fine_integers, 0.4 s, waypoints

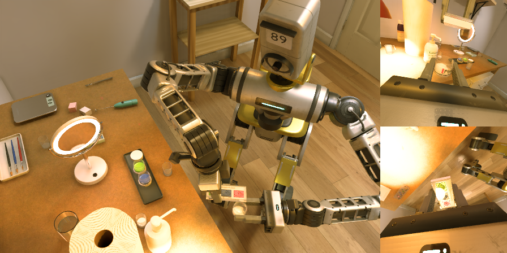R 472 -64 963, -8 22 -97, -95 -32 0, 41. L 454 -1 868, 34 -94 0, -94 -34 0, 39. Base. Camera 902 39 1706, -61 -26 -75, -39 92 0
47229,-6368,96322,-24315,17393,2958,4121,45390,-71,86752,14604,-10236,14594,3944,0,0,0

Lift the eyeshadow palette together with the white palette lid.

47520,-6028,96722,-24510,17140,2983,3135,45426,-145,86778,14596,-10238,14592,128,-70,6,-4
